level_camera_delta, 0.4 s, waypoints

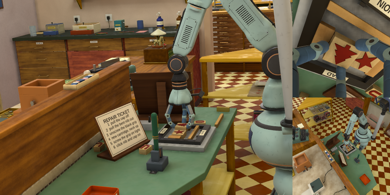R 101 591 1709, 0 100 -2, -34 -2 -94, 49, tips 0 -30 146, 30 16 146, -29 16 146. Base. Camera 650, -2 26 96, 100 8 0

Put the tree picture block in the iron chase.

R500504500500500500485t500502500i494498499m506498499
